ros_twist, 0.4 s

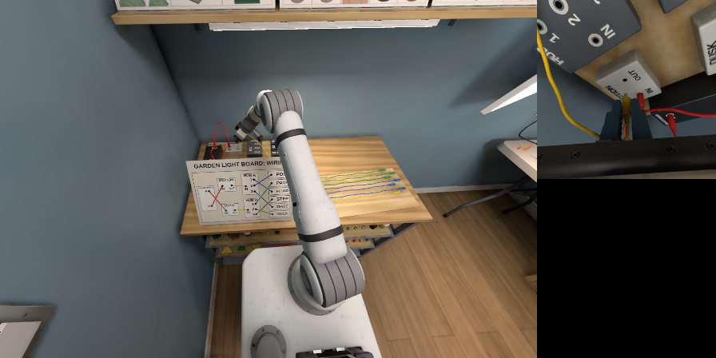R 767 256 107, 28 46 -84, -86 52 -1, 11. Base. Camera -3 145 772, 59 -4 -80, -7 -100 0

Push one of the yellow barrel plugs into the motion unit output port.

twist: {linear: {x: 0.000, y: 0.001, z: -0.005}, angular: {x: 0.00, y: 0.01, z: 0.00}}
gripper: {position: 0.000}
cmd_vel: {linear: {x: 0.000, y: 0.000}, angular: {z: 0.000}}
